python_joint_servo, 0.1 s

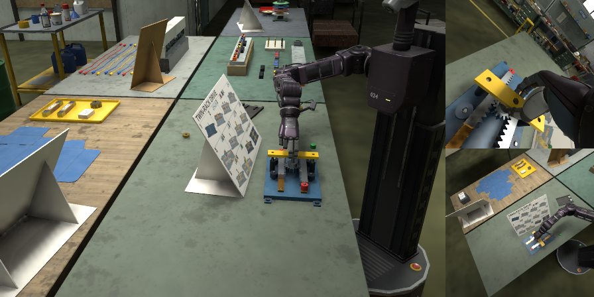R joints 80 24 -74 82 75 -63 8, 580 18 92, -1 0 -100, 66 75 -1, 26, tips 13 19 104, 21 57 105, 5 57 105, -9 35 47, -18 35 43. Torso joints 647. Base. Camera 1431 892 739, -49 -74 -46, -83 56 -2
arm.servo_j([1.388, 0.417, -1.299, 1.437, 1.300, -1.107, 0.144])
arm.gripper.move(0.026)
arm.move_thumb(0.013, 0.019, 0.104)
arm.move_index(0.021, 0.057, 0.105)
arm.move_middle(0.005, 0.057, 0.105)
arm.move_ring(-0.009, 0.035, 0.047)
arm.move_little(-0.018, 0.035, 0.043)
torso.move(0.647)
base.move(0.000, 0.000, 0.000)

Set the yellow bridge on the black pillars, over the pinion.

arm.servo_j([1.389, 0.418, -1.309, 1.439, 1.301, -1.098, 0.148])
arm.gripper.move(0.011)
arm.move_thumb(0.016, 0.048, 0.094)
arm.move_index(0.019, 0.043, 0.101)
arm.move_middle(0.004, 0.043, 0.099)
